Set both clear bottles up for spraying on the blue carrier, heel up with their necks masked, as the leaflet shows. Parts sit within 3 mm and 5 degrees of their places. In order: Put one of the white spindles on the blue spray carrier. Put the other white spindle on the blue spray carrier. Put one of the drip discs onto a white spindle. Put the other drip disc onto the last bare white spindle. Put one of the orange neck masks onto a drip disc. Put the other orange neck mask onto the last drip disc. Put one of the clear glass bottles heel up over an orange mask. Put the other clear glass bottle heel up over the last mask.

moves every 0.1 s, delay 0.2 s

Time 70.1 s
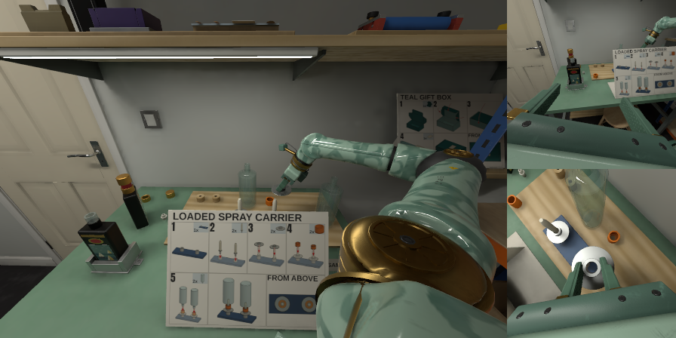C529 R527599387461589522546498589031e598543323 L398572234513521597595525482110e428598131 E446529

R493503492500492503500
hold
hold
hold
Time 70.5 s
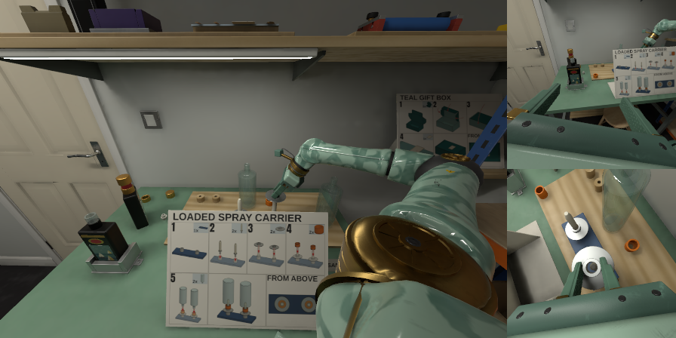C529 R521601382453587515530500595031e598545323 L398572234513521597595525482110e428598131 E446529

R500506500
R500513500
R500515500
R501514500
R501514500
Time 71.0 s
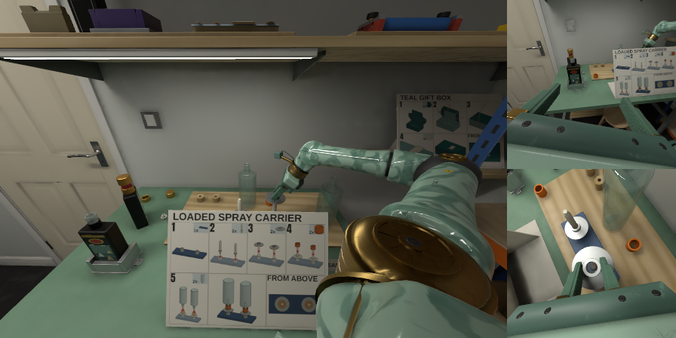C529 R521604382453587515530500595031e598545323 L398572234513521597595525482110e428598131 E446529

R500516500
R499519500
R500522500
R501523500e497505504
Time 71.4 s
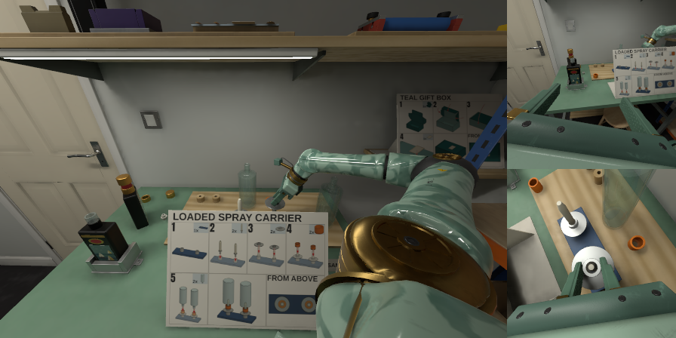C529 R521611382453587515530500595031e597546324 L398572234513521597595525482110e428598131 E446529

R500523499e496506504
R500521500
R500520500
R500514500
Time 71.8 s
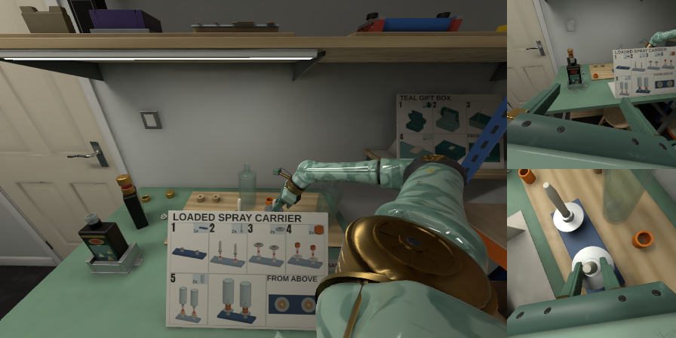C529 R521621382452587515530500595031e595547326 L398572234513521597595525482110e428598131 E446529

R501509499
hold
hold
hold
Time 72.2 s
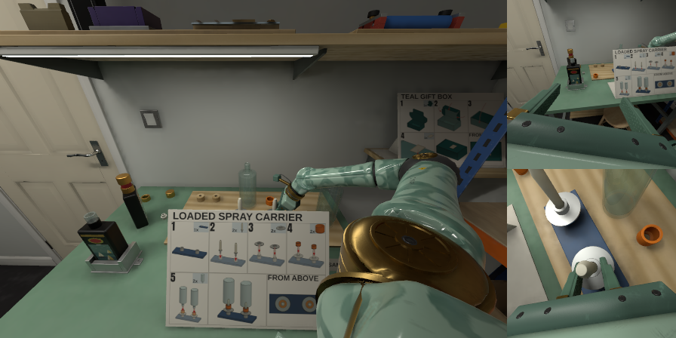C529 R521627382453587515530500595031e593547328 L398571234513521597595525482110e428598131 E446529

hold
R500500500
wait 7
R500500500500500500523
hold
hold
hold
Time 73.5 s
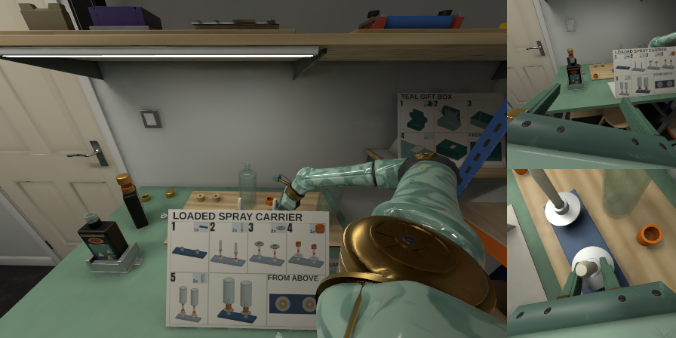C529 R522627382453587515530500595041e593547328 L398571234513521597595525482110e428598131 E446529

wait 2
R500486499499500502500
R497472499498499504500
R485460501495497509500
R473453504493495514500
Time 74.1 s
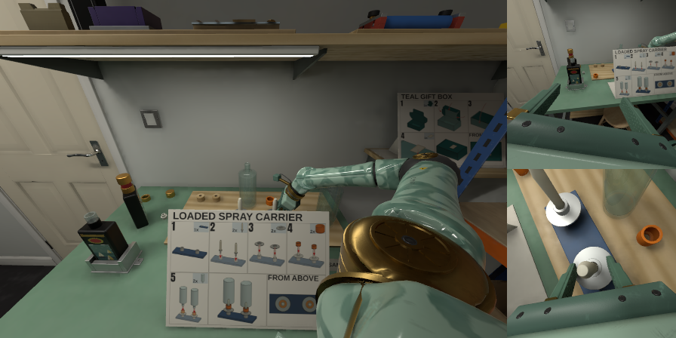C529 R522624381452586514530501595054e594547327 L398571234513521597595525482110e428598131 E446529

R467451506493495515500
R464452506493495514503
R460456503493495514500
R455462500493495514504
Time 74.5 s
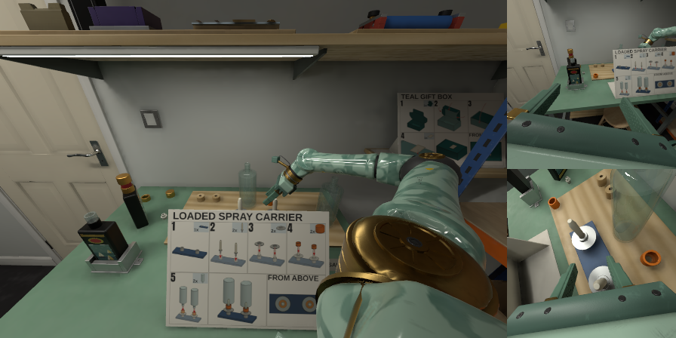C529 R512606383437578505524513596054e593547328 L398571234513521597595525482110e428598131 E446529

R450473495494496513500
R447485489495496511500
R446497485497497509500
R447507482498498506503
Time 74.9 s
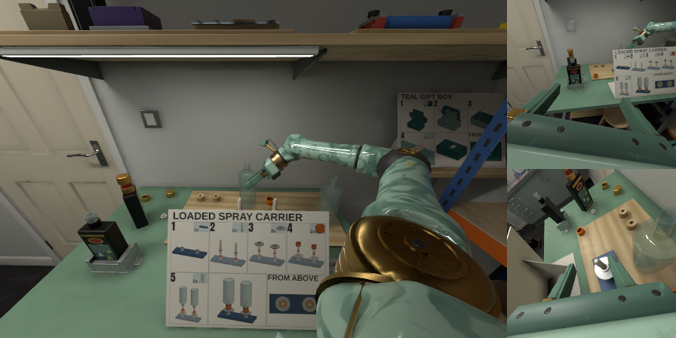C529 R492590384423564493513527595059e585547336 L398571234513521597595525482110e428598131 E446529

R449515480499498503500
R452519480
R453523480502500499500e467501515
R454526480503500497500e464500514
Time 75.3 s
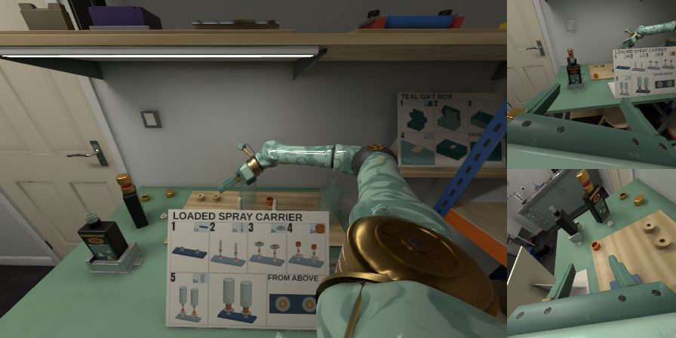C529 R469592377418556487506531595062e573548344 L398571234513521597595525482110e428598131 E446529

R455528482504500495500e457499514
R456532484505501491503e452497512
R459536487508502487500e443491510
R463541490510502483500e437485505
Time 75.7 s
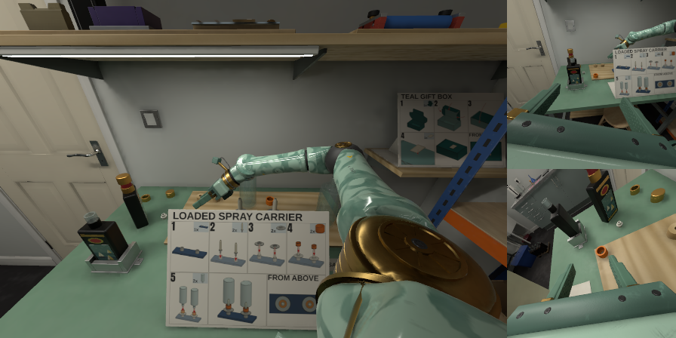C529 R449602369421560488507528596062e557548350 L398571234513521597595525482110e428598131 E446529

R470543496512503480500e433489500
R476541500512504479500e439498495
R483535502509503484500e453506493
R488526502506502490500e468508493
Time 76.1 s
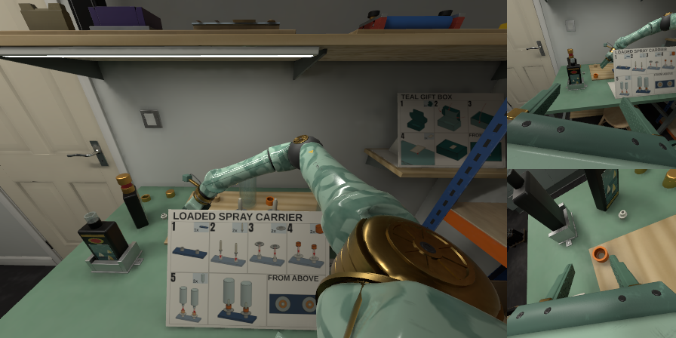C529 R433619365437577499513513598065e531544352 L398571234513521597595525482110e428598131 E446529

R495514501
hold
hold
hold
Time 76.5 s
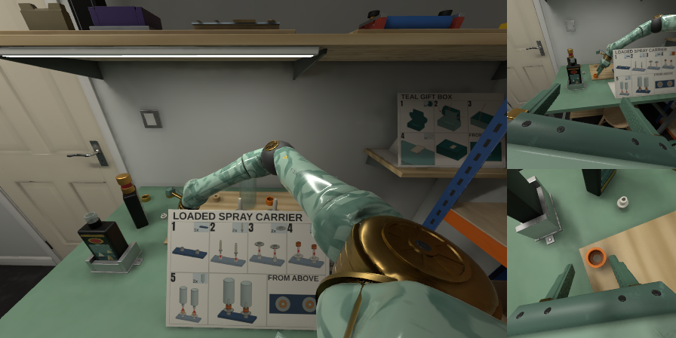C529 R427630366450586508517501598065e516547350 L398572234513521597595525482110e428598131 E446529

R497506505501501499500
R493511509
R492514507
R493513503
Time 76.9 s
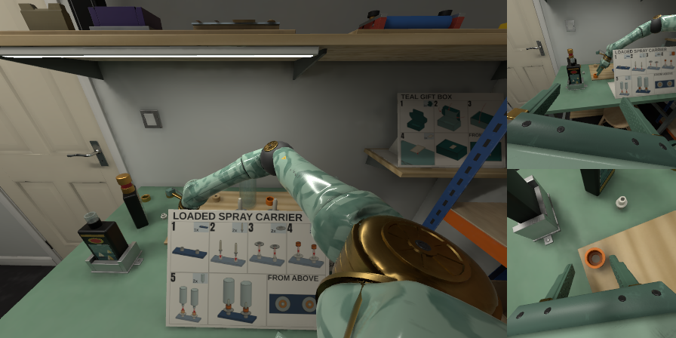C529 R426631367451587509518500598065e515548350 L398571234513521597595525482110e428598131 E446529

R495510501
R497508501
R499504501
R500501500
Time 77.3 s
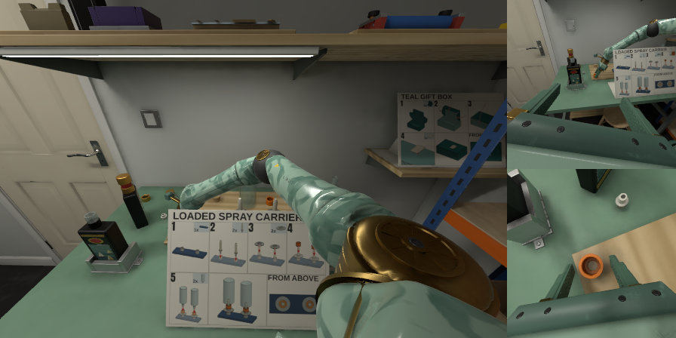C529 R423637369451587509518500598065e511553348 L398571234513521597595525482110e428598131 E446529

hold
hold
R500499500500500500468
hold
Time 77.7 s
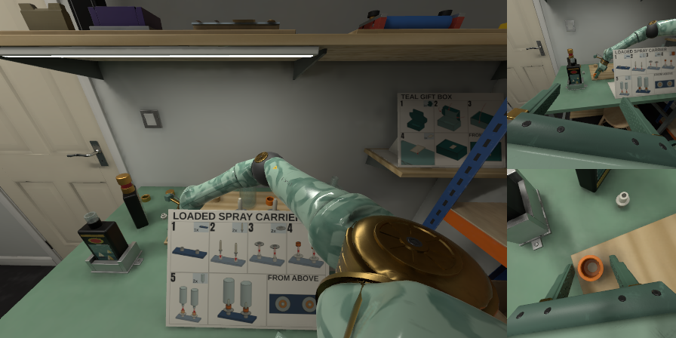C529 R423638369451587509518500598065e510554348 L398571234513521597595525482110e428598131 E446529

hold
hold
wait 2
R502486500499498500500
R504472500498496501500
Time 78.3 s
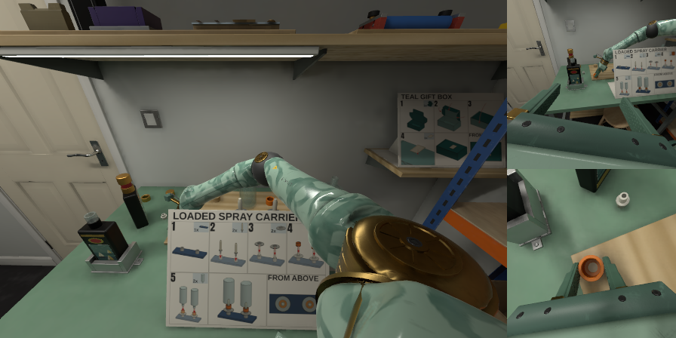C529 R423638369451587509518500598041e510554348 L398572234513521597595525482110e428598131 E446529

R510460500496492503500
R516454501494489504500
R520451502494488505500e533488508
R521451502495488504500e532486505
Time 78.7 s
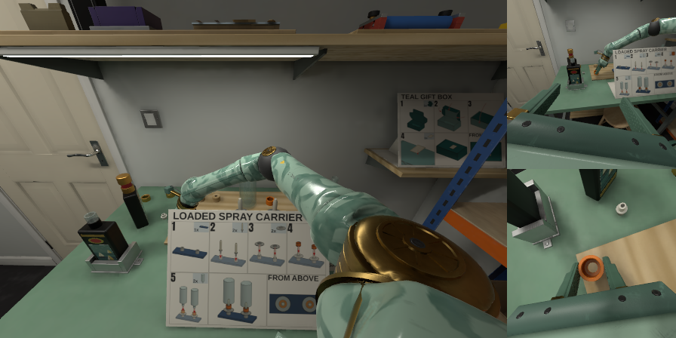C529 R425628369449586504512503599041e516550350 L398572234513521597595525482110e428598131 E446529

R521452501496489503500e528487503
R522452502498491502500e525487502
R523453504502495500500e525481500
R523455505505498497500e521480499
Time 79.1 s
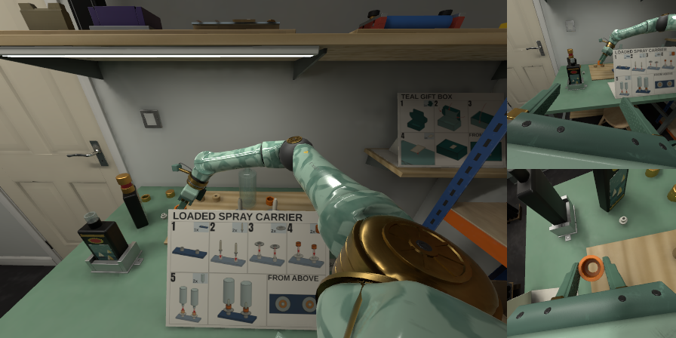C529 R434608369445583489496511599041e530545352 L398571234513521597595525482110e428598131 E446529

R522458505507500495500e517480498
R519462505507501495500
R515469505505501496500
R511478503503500498500
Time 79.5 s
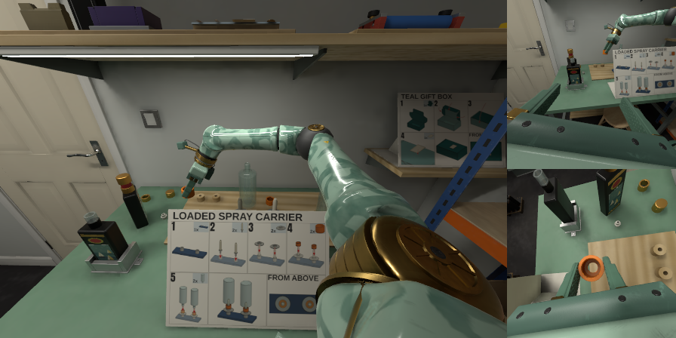C529 R443588371448585491492505600041e540537352 L398571234513521597595525482110e428598131 E446529

R506489501
R502496500
R500499500
hold
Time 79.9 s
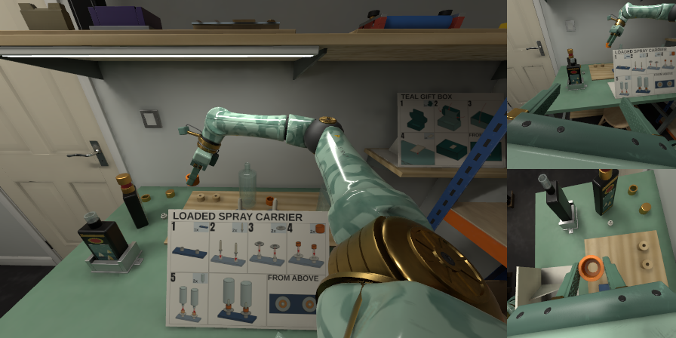C529 R448578373450587496492500600041e543533351 L398571234513521597595525482110e428598131 E446529

B499500499
B494496493
B487491484
B483489480
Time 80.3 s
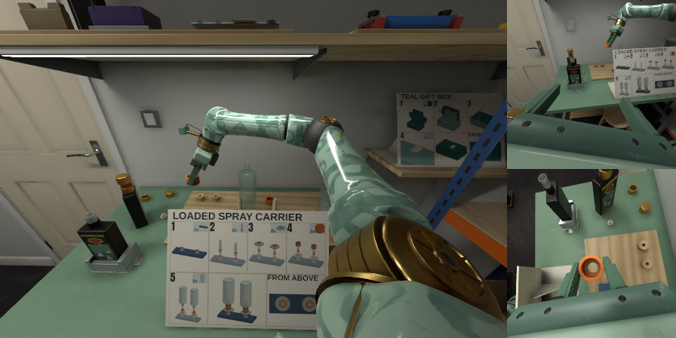C529 R448578373451587496492500600041e543533351 L398571234513521597595525482110e428598131 E446529

B487492484
B493495492
B493491495
B488482492
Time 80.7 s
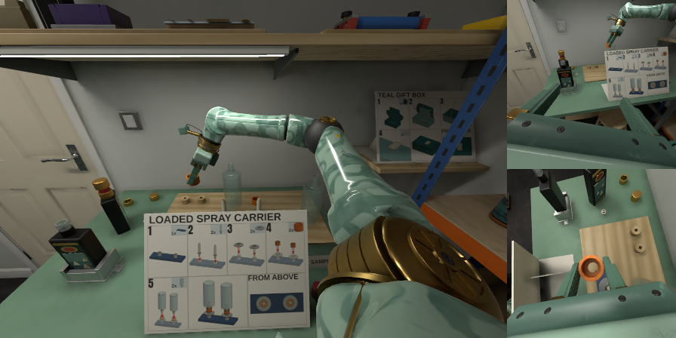C529 R447578373450586496492500600041e541533351 L398571234513521597595525482110e426598131 E446529

B482474489
B479469486
B479469486
B481473488
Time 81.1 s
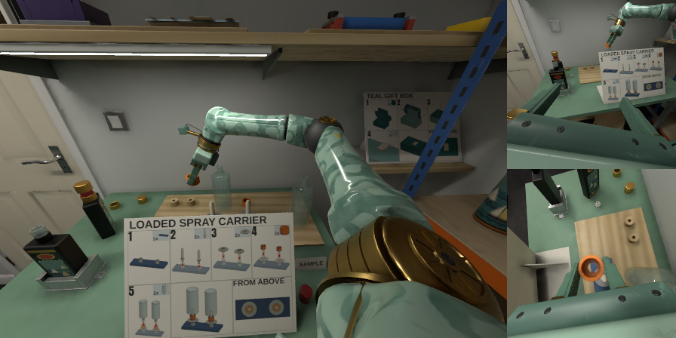C529 R448578373451587496492500600041e540533350 L398571234513521597595525482110e426598130 E446529

B486480491
B493490495
hold
hold
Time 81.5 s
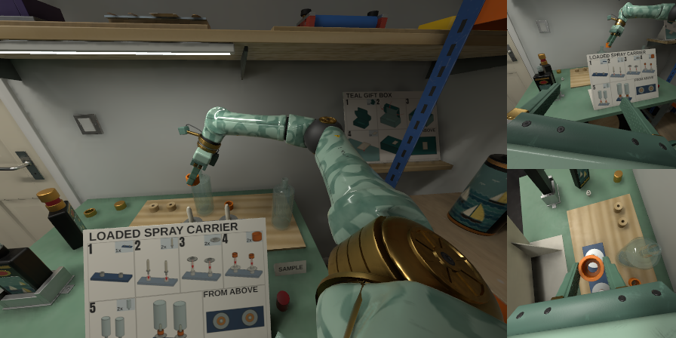C529 R448578373450587496492500600041e541533351 L398571234513521597595525482110e426598130 E446529

hold
hold
hold
hold
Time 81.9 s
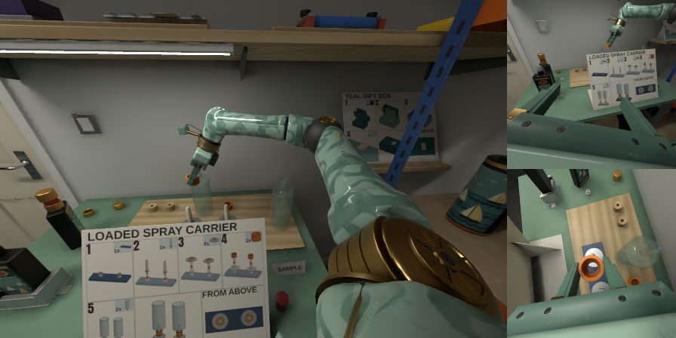C529 R448578373451587496492500600041e543533351 L398571234513521597595525482110e428598131 E446529

hold
E512499
E535498
E559496
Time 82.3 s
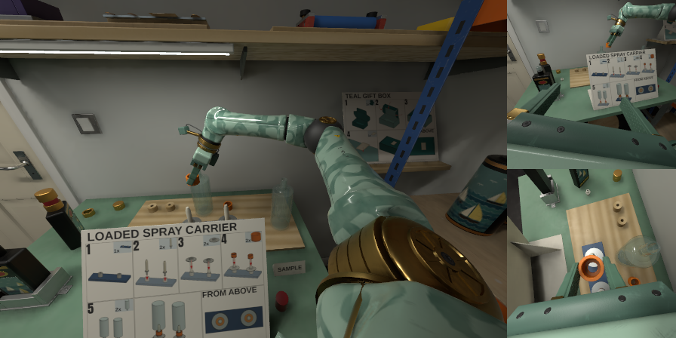C529 R448578373451587496493500600041e543533351 L398571234513521597595525482110e428598131 E446529

E567496
E553497
hold
hold
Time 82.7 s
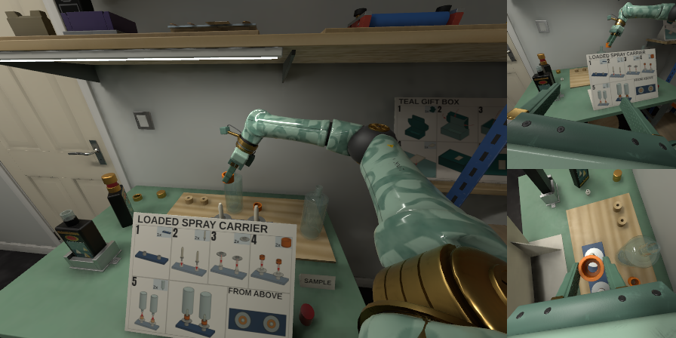C528 R482579381451587507515500599041e570533338 L403572256535521591588525461110e408598150 E460528

hold
hold
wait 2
R491494499500505502500
R482493499501511503500
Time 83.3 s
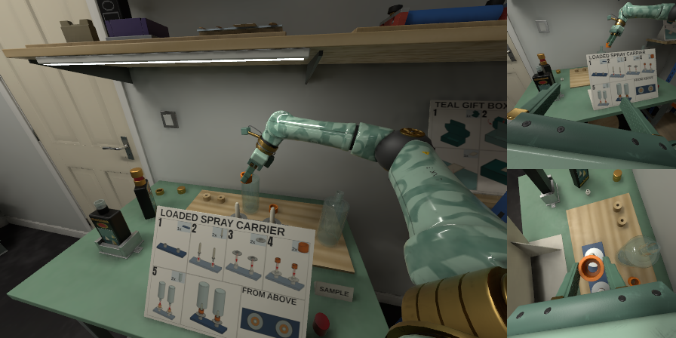C528 R493579381452587511522500597041e578533333 L405572263541521589585525454110e403598156 E464528

R480511498501515501500
R484532498500516499500
R491541499499512499500
R497540500499507499500
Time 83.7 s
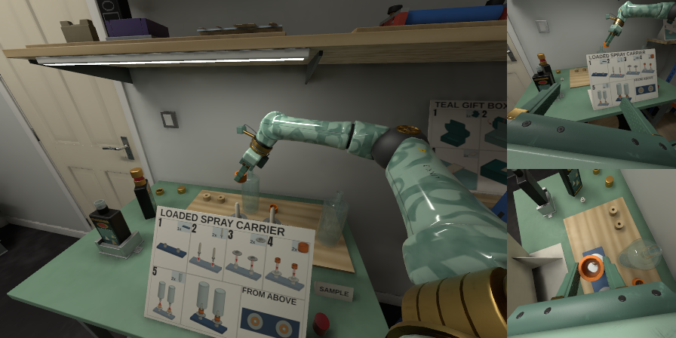C528 R487579381452586519536500593041e575532334 L405572263541521589585525454110e403598156 E464528

R500532500500504500500
R501522499e499504501
R501512499e498501501
hold
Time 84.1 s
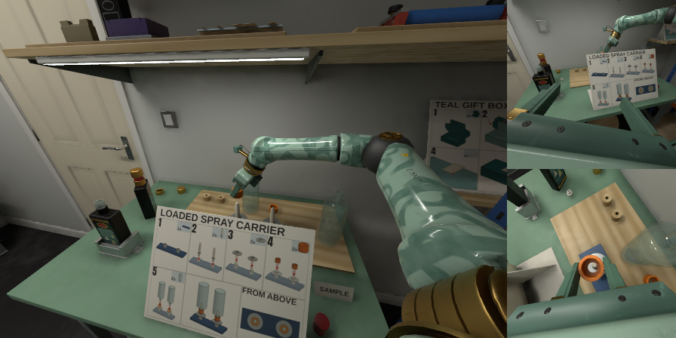C528 R485596381456587524547500588041e572537335 L405572263541521589585525454110e403598156 E464528

hold
hold
R498506501
R497512503500500501500
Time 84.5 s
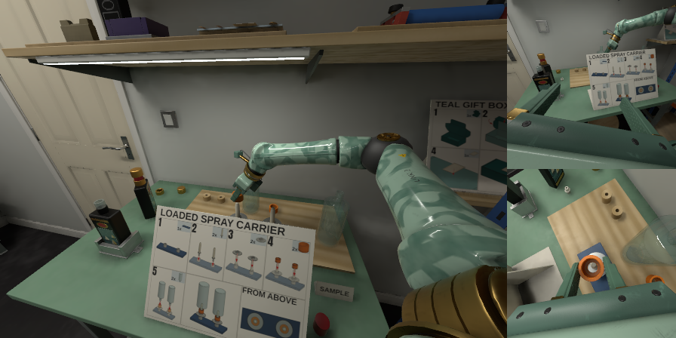C528 R485599381456586524548500588041e572537335 L405572263541521589585525454110e403598156 E464528

R498514503
R499513501500500501500
R500512500
R500512500
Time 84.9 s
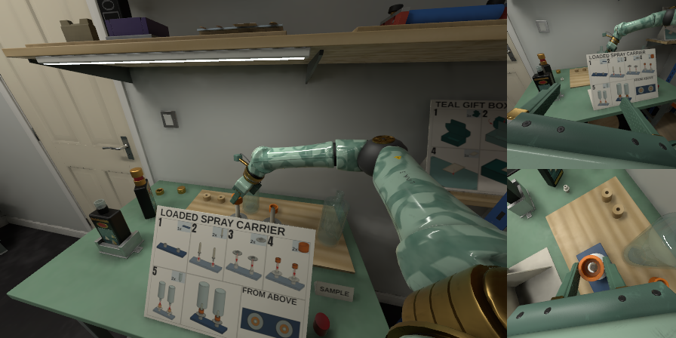C528 R484603382455586524548500588041e571539336 L405572263541521589585525454110e403598156 E464528

R500516500
R500520499
R500521499
R500521500
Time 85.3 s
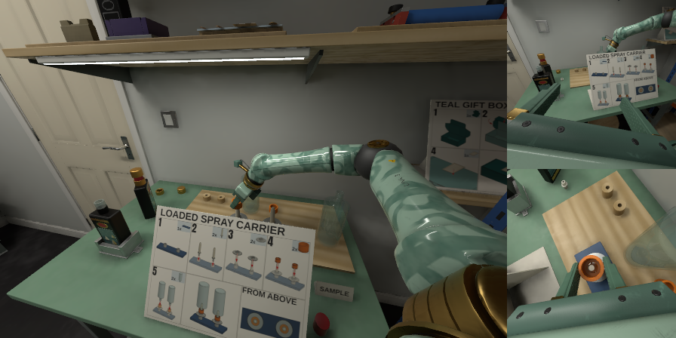C528 R484609382455586524548501588041e570541336 L405572263541521589585525454110e403598156 E464528

R500520500
R500517500
R501513500
R501508499
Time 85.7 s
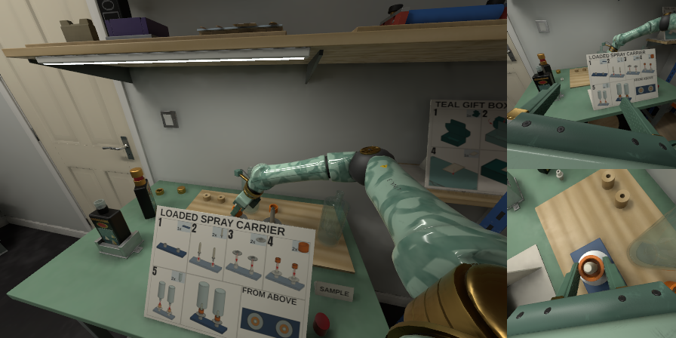C528 R484618382455586524547500588041e568545337 L405572263541521589585525454110e403598156 E464528

R500503499
hold
hold
R500500500500500500500
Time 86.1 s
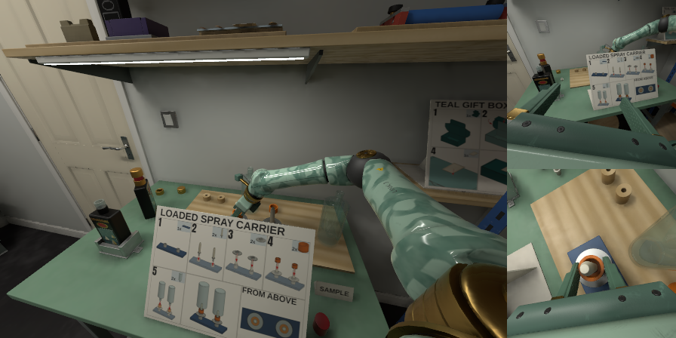C528 R484622382455586524548500588041e567547337 L405572263541521589585525454110e403598156 E464528

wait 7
R500500500500500500523
hold
hold
hold
hold
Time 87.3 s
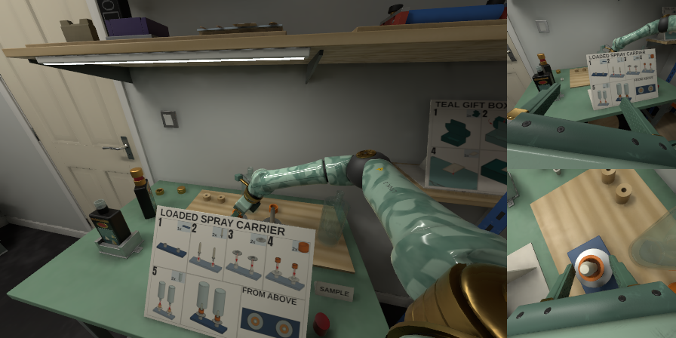C528 R484622382455586524547500588064e567547337 L405572263541521589585525454110e403598156 E464528

hold
R504488498
R508475497500501500500
R513463498500502501500
R520459500499504503500
R531466505498508505500
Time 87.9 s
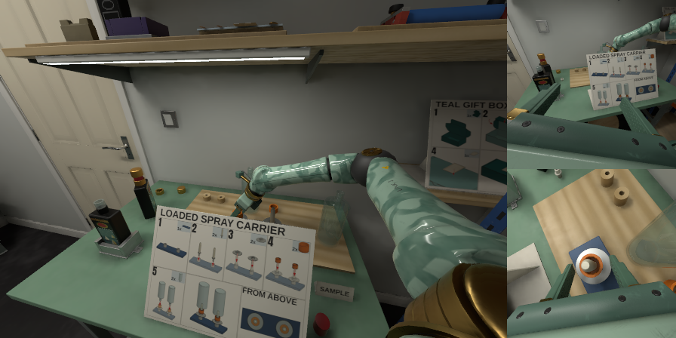C528 R486617381455586525548500588064e570545336 L405572263541521589585525454110e403598156 E464528

R540479512496512507500
R544494520494516505500
R544507525492520501500
R542517528492522497500e505499497
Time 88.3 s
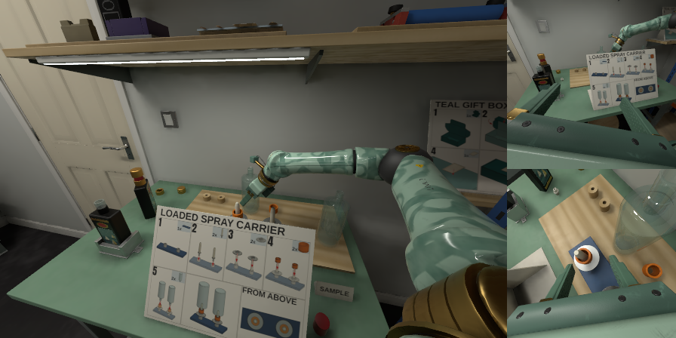C528 R498603384452583528558507581064e584542331 L405572263541521589585525454110e403598156 E464528

R540523528492522493500
R536528528493521490500
R531533527495518489500
R521537523497512490500
